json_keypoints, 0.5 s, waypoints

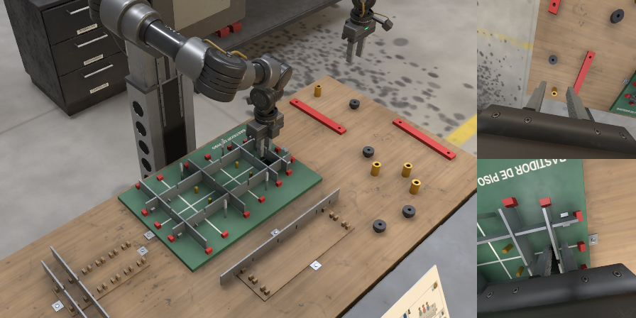R 406 -17 39, 0 0 -100, 4 100 0, 20. L 422 379 205, 0 0 -100, -1 -100 0, 40. Base. Camera 1211 -936 1124, -52 52 -68, 71 71 1
{"right": {"points": [405.6, -16.4, 159.3, 405.1, -36.7, 39.4, 406.9, 3.1, 39.2]}, "left": {"points": [422.2, 379.7, 325.0, 421.7, 349.4, 205.1, 422.1, 409.3, 205.0]}, "base": [0.0, 0.0, 0.000]}

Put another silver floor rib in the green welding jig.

{"right": {"points": [405.7, -20.4, 225.1, 405.3, -40.8, 105.2, 407.1, -1.0, 105.1]}, "left": {"points": [422.3, 379.8, 325.1, 421.8, 349.5, 205.2, 422.2, 409.3, 205.0]}, "base": [0.1, 0.0, 0.000]}
